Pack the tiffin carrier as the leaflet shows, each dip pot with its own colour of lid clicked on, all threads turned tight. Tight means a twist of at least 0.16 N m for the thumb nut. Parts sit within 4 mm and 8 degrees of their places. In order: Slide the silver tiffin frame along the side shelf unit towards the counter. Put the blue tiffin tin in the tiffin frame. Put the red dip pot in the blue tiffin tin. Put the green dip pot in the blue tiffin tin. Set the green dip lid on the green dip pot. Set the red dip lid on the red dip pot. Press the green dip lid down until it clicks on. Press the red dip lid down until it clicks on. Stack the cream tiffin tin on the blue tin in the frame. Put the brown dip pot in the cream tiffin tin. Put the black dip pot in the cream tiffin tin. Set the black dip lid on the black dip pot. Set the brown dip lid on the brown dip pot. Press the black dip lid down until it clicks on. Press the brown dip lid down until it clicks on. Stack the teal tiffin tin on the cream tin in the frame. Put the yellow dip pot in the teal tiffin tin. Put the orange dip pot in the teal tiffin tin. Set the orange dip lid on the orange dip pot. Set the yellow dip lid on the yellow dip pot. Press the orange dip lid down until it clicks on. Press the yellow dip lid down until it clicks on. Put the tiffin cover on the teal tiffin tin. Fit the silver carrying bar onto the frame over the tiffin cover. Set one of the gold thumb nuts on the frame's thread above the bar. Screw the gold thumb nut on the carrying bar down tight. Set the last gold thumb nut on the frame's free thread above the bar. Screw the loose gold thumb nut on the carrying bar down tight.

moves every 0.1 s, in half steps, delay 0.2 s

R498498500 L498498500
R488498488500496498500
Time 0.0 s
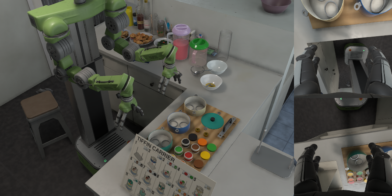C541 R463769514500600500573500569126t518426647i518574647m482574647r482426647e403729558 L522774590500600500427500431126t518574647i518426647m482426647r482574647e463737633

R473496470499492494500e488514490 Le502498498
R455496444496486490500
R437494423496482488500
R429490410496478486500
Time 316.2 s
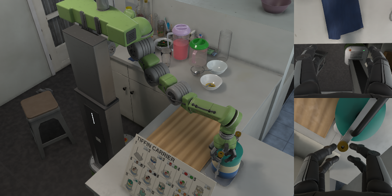C541 R572760443500600500600500510031t518477647i518524646m482521646r482479646e527714503 L459774713500600500575500433126t518574647i518426647m482426647r482574647e420739652

R500498502500474500500
Rr500499500
hold
Rt500504500i500497500m500498501r500503500
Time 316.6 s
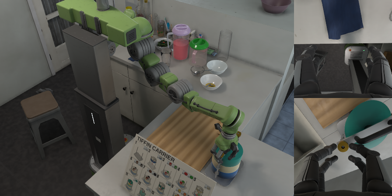C541 R573760443499600500592501539030t518477647i518523647m482522646r482478647e528713503 L459774713500600500575500433126t518574647i518426647m482426647r482574647e420739652

Rt500506500i500495500m500496501r500505500
R498498500500502498500t500506500i500495500
Rt500501500i500500499m500494500r500505500
R498498500500502500500t500504498i500495498m500495498r500503499
Rt500509496i500489496m500490496r500509496
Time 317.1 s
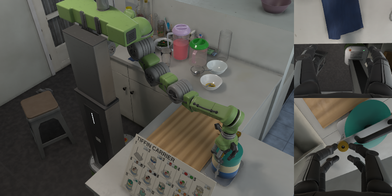C541 R573760443500600500593500538025t518480648i518522647m482518647r482482647e527713503 L459774713500600500575500433126t518574647i518426647m482426647r482574647e420739652

R496498501500510500500t500513495i500482494m500486494r500514494
R492498499500544500500t500513495i500482494m500488495
R486498500500580500500t500513495r500508497
R482498503500602500500
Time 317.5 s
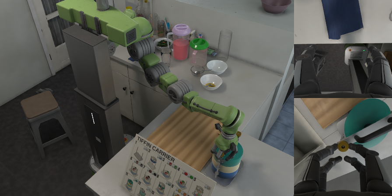C541 R573760443500600500595500532023t518482647i518520646m482507643r482492643e528713503 L459774713500600500575500433126t518574647i518426647m482426647r482574647e420739652

R481498505500610500500
R481498507500612500500
R483498511500612500500
R486498514500612500500
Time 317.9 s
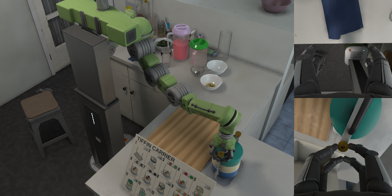C541 R569761443500600500592501462023t518482647i518520646m482506642r482494642e526717503 L459774713500600500575500433126t518574647i518426647m482426647r482574647e420739652

R488498516500612500500
R493498517500610500500e495516507
R497498517500602500500e497512509
R498498512500568500500e499506504
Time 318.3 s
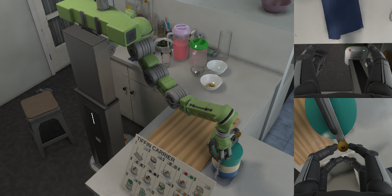C541 R567761446500600500528500404022t518482646i518520646m482506642r482494642e525723505 L459774713500600500575500433126t518574647i518426647m482426647r482574647e420738652

Re500502500
hold
hold
Rt500507498i500491497m500498499r500502499
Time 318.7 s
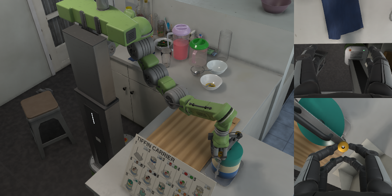C541 R567761447500600500499500400022t518482646i518520646m482506642r482494642e524724506 L459774713500600500575500433126t518574647i518426647m482426647r482574647e420738652

R498498500500492500500t500501500i500499500m500499500r500501500
R499498494500456500500t500499500i500501500m500501500r500499500
R500498488500416500500t500498500i500501500m500502500r500498500
R502498486500394500500t500498500i500502500m500503500r500497500
R504498485500390500500t500497500i500503500m500503500r500497500
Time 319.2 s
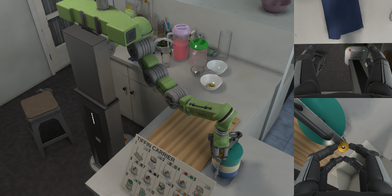C541 R567760447500600500511500401025t518481647i518522647m482507643r482493643e525723506 L459774713500600500575500433126t518574647i518426647m482426647r482574647e420738652

R508498487500388498500m500503500r500497500
R511498490500388498500t500499500i500501500m500503501r500497501
R511496492500390500500i500499500m500509503r500492503
R514498496500390500500m500510503r500491503
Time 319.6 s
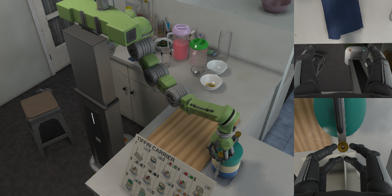C541 R569761444500600500583500444031t518477647i518524647m482510643r482489642e526717504 L459774713500600500575500433126t518574647i518426647m482426647r482574647e420738652

R514498500500388500500m500509503r500491503
R512498502500396500500m500506502r500494502
R507498503500434498500r500496501
R502498502500474498500m500502500
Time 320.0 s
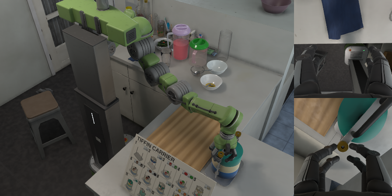C541 R572761443499600500600501510030t518477647i518523647m482519646r482481645e527714503 L459774713500600500575500433126t518574647i518426647m482426647r482574647e420738652

hold
Rr500499500
Rt500504500i500497500m500497500r500502500
Rt500506500i500495500m500495500r500505500
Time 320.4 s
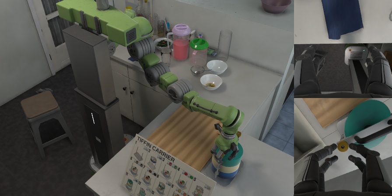C541 R573761443500600500592500539030t518477647i518523647m482522646r482478646e528712503 L459774713500600500575500433126t518574647i518426647m482426647r482574647e420738652

R496498501500502500500t500506500i500495500e500492502 Le500502500
Rt500501499i500495500m500495500r500505500
R496498503500502500500t500503499i500497499m500499500r500501500
R496498503500502500500t500507498i500491497m500494498r500506498
R496498501500510500500t500512496i500485494m500488495r500512495
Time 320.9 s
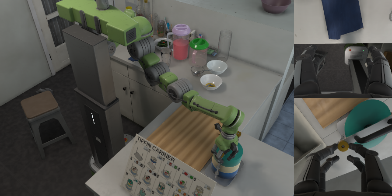C541 R573760443500600500593500538025t518481647i518521647m482518646r482482646e527711504 L459774713500600500575500434126t518574647i518426647m482426647r482574647e420739652

R492498499500544500500t500514495i500482493m500485494r500514494
R486498500500580500500m500489496
R482498501500602500500t501514495i500482494r500506498
R481498505500608500500
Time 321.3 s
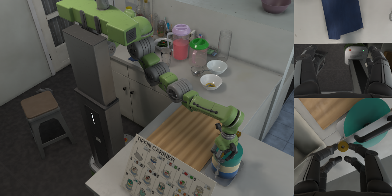C541 R572761443500600500597500526022t518482647i518520647m482507643r482492643e527712504 L459774713500600500575500433126t518574647i518426647m482426647r482574647e420739652

R481498507500612500500
R483498511500612500500
R486498514500610500500
R490498516500610500500
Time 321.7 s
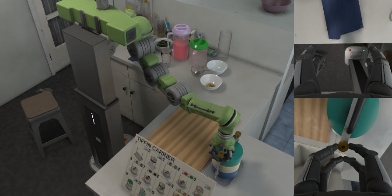C541 R569761443500600500583500444022t519482647i518520647m482506643r482494642e525718504 L459774713500600500575500433126t518574647i518426647m482426647r482574647e420739652

R493498517500610500500
R495498517500604500500
R498498512500568500500
hold
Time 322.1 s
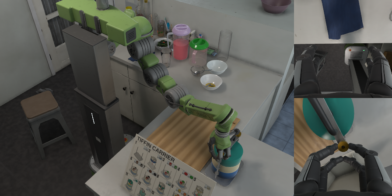C541 R567761446500600500529500404022t519482647i518520647m482506643r482494642e524722505 L458774713500600500575500433126t518574647i518426647m482426647r482574647e420739652

hold
R498498500
Rt500510497i500486495m500497499r500503499
Rt500503499i500495499m500499500r500501500
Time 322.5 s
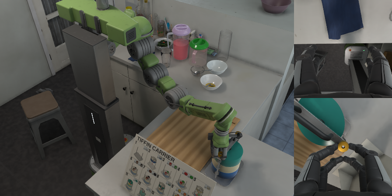C541 R567761447500600500499500400022t519482647i518520647m482506643r482494642e524724506 L458774713500600500575500433126t518574647i518426647m482426647r482574647e420739652

R498498500500492500500t500499500i500501500m500501500r500499500
R499498494500456500500t500499500i500501500m500501500r500499500
R500498488500416500500t500498500i500502500m500502500r500498500
R501498484500394500500t500498500i500502500m500503500r500497500
R504498485500390500500t500495500i500504500m500508501r500492501
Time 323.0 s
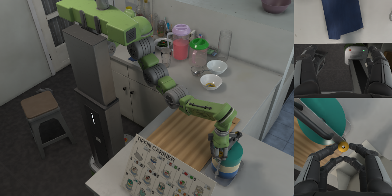C541 R567761447500600500511500401026t519481647i518522647m482507643r482492643e524723506 L459774713500600500575500433126t518574647i518426647m482426647r482574647e420739652

R508498487500390500500t500497499i500503499m500511502r500490502
R511498490500390500500i500500499m500511503r500490503
R513496494500390498500m500508502r500492502
R514498498500390498500t500501500i500498500m500505502r500495502
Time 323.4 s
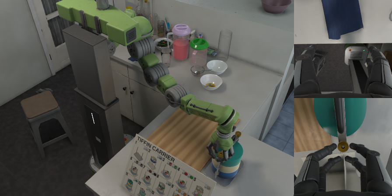C541 R569761443499600500583501444033t519476647i518525647m482516644r482484644e526717504 L459774713500600500575500433126t518574647i518426647m482426647r482574647e420739652

R514498500500390500500m500503501r500497501
R512498502500396500500r500498501
R506498501500432500500
hold
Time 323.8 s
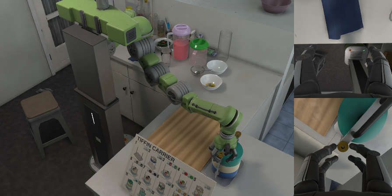C541 R572761443499600500598501519030t519477647i518523647m482522647r482478646e527713503 L459774713500600500575500433126t518574647i518426647m482426647r482574647e420739652

R498498500
hold
Rt500503500i500497500m500497500r500503500
Rt500505500i500495500m500495500r500505500
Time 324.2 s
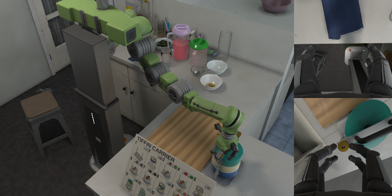C541 R573761443499600500592500538030t519477647i518523647m482522647r482478647e528712503 L459774713500600500575500433126t518574647i518426647m482426647r482574647e420739652

Rt500505500i500495500r500505500
R496498503500502500500t500502500i500499500m500495500r500505500
Rt500503499i500495499m500497499r500504499
R498498502500502500500t500508497i500489496m500491497r500509497
R496498501500510500500t500512495i500482493m500487494r500514494
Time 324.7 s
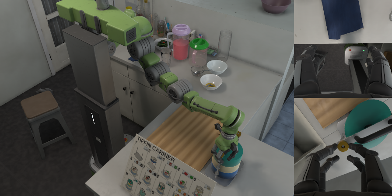C541 R573761443499600500593501538025t519480647i518521647m482518647r482482647e528712503 L459774713500600500575500433126t518574647i518426647m482426647r482574647e420739652

R492498499500544498500i500482493m500487494
R486498500500580498500t500513495i500481493m500491496r500509496
R482498503500602500500i500482494
R481498505500608500500m500495499
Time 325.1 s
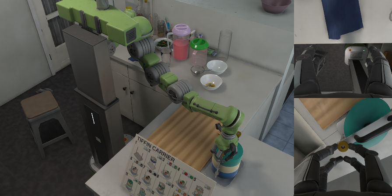C541 R572761443500600500598500518022t518481646i518519646m482507642r482494642e527714503 L459774713500600500575500433126t518574647i518426647m482426647r482574647e420739652

R481498507500610500500
R483498511500612500500
R486498514500612500500
R488498516500610500500
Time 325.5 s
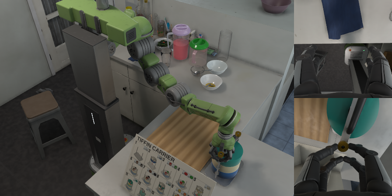C541 R569761443500600500583500445022t518482646i518520647m482506643r482494642e525719504 L459774713500600500575500433126t518574647i518426647m482426647r482574647e420739652

R493498517500610500500
R495498517502602500500
R498498512502566500500
R499498506500526500500
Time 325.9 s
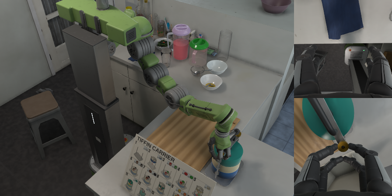C541 R567761446500600500520500402022t518482646i518520647m482506643r482494642e524724506 L459774713500600500575500433126t518574647i518426647m482426647r482574647e420739652

hold
R498498502500500500500
Rt500509497i500486495m500496498r500504498
Rt500503499i500495499m500499500r500501500
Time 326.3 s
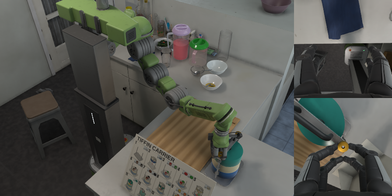C541 R567761447500600500499500400022t518482646i518520647m482506643r482494642e524725506 L459774713500600500575500433126t518574647i518426647m482426647r482574647e420739652

R498498500500490500500t500499500i500501500m500501500r500499500
R499498494500454500500t500499500i500501500r500499500
R500498488500416500500t500498500i500501500m500502500r500498500
R502498486500396500500t500497500i500502500m500503500r500498500
R504498485500390500500t500496500i500503500m500504500r500496500
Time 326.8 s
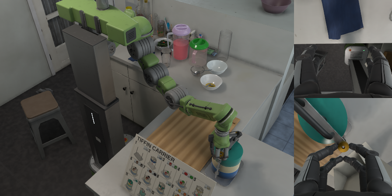C541 R567761447500600500520500402026t518480647i518522647m482507643r482492643e525724506 L459774713500600500575500433126t518574647i518426647m482426647r482574647e420739652

R506498487500390500500m500504501
R511496490500390498500t500499500i500500499m500509502r500491502
R513498494500390500500m500510503r500490503
R514498496500390500500m500509503r500491503
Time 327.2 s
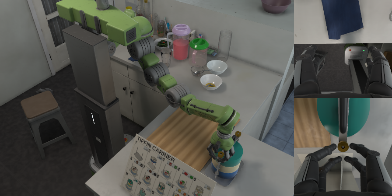C541 R569761443500600500588501453032t518476647i518525647m482512644r482488643e526718504 L459774713500600500575500433126t518574647i518426647m482426647r482574647e420739652

R514498500500390500500m500506502r500494502
R512498502500396498500
R509496503500432498500m500502500
Rr500498500
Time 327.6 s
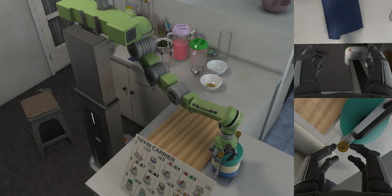C541 R573761443500600500596500528031t518477647i518523646m482521646r482479646e528714503 L459774713500600500575500433126t518574647i518426647m482426647r482574647e420739652

Rm500501500
hold
Rt500503500i500498500m500498500r500502500
Rt500505500i500496500m500495500r500504500
Rt500505500
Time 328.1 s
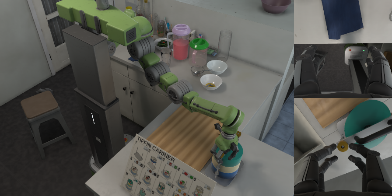C541 R573761443500600500592500539030t518477647i518523646m482522646r482477646e528713503 L459774713500600500575500433126t518574647i518426647m482426647r482574647e420739652

R496498501500502500500t500501500i500496500m500495500r500504500
Ri500501500m500496500r500504500
R496500501500504500500r500504500
R496500501500510500500t500506498i500494498m500496498r500504498
